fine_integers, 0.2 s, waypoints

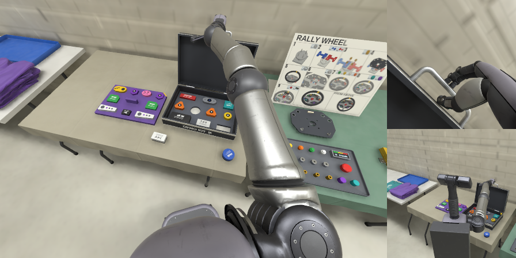R 808 -307 336, 58 -33 -74, 64 -37 67, 23, tips 12 21 105, 20 56 106, 6 57 105, -8 34 55. Base. Head -14 57. Camera 119 -19 662, 52 -13 -84, -25 -97 0
80839,-30740,33608,21356,12334,4823,2253,1214,2136,10463,1988,5638,10554,552,5661,10508,-820,3361,5496,0,0,0,-2502,9993

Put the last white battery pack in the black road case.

80466,-30414,34167,21359,12340,4816,2266,1211,2157,10465,2001,5650,10556,560,5604,10512,-822,3383,5464,5,19,1,-2506,9989
